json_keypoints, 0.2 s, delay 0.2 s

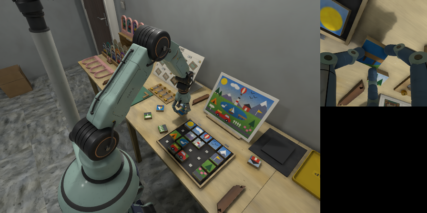R 491 157 66, 0 0 -100, -11 99 0, 43, tips 0 -26 145, 28 13 147, -28 14 147. Base. Camera 0 -418 805, 36 63 -69, 85 -53 -4
{"arm": {"points": [490.2, 157.2, 185.8, 494.0, 126.1, 65.8, 487.3, 188.6, 65.9], "thumb": [0.0, -26.2, 145.3], "index": [27.6, 13.4, 146.7], "middle": [-28.2, 13.7, 146.6]}, "base": [0.0, 0.0, 0.000]}

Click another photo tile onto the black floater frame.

{"arm": {"points": [478.9, 125.8, 192.1, 474.1, 102.2, 72.1, 484.5, 149.5, 72.1], "thumb": [0.0, -21.4, 143.7], "index": [14.7, 8.5, 142.6], "middle": [-15.3, 8.8, 142.5]}, "base": [0.0, -0.1, 0.000]}
